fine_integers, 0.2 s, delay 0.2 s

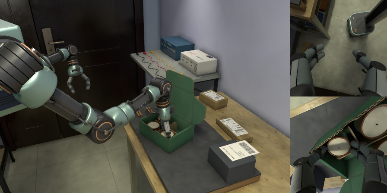R 601 -252 115, 10 -8 -99, 63 78 0, 61, tips 0 -40 146, 12 38 147, -12 39 147. L 542 397 140, -9 -41 -91, -98 22 0, 72, tips 0 45 145, 12 -44 146, -12 -44 147. Base. Camera -67 -831 772, 60 65 -47, 72 -69 -3
60114,-25158,11469,10024,28518,-667,6100,0,-3976,14556,1152,3807,14667,-1152,3860,14679,54180,39671,13965,17323,-21684,3836,7223,0,4518,14511,1151,-4428,14643,-1152,-4404,14652,0,0,0

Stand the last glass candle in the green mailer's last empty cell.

60140,-25013,14907,10548,28534,-179,3889,0,-2760,14557,1152,2593,14668,-1151,2660,14679,54245,39798,14091,17215,-21742,3811,7272,0,4540,14510,1151,-4443,14634,-1152,-4438,14653,-6,-2,0
